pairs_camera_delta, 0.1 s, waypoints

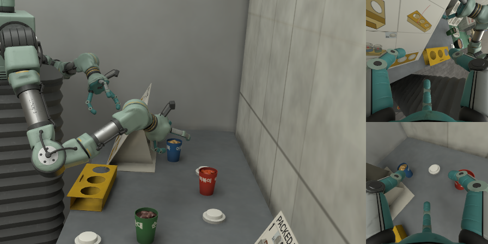R -36 52 1514, 46 31 83, 27 84 -46, 97, tips 0 -57 147, 49 28 146, -49 28 147. L -304 -70 1736, 42 77 -48, 26 -60 -75, 98, tips 0 57 147, 49 -28 147, -49 -28 147. Base. Camera 683, 6 -96 -29

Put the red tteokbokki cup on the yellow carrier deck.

R: position x=+26 y=+16 z=-7 rotation rx=+4.3 ry=+8.9 rz=+13.2 grip=+1 thumb thumb_x=+0 thumb_y=+0 thumb_z=+0 index index_x=+0 index_y=+0 index_z=+0 middle middle_x=+0 middle_y=+0 middle_z=+0 | L: position x=+0 y=+0 z=+0 rotation rx=+0.0 ry=-0.6 rz=+0.2 grip=+1 thumb thumb_x=+0 thumb_y=+0 thumb_z=+0 index index_x=+0 index_y=+0 index_z=+0 middle middle_x=+0 middle_y=+0 middle_z=+0 | base forward=+0 left=+0 turn_left=+0.0
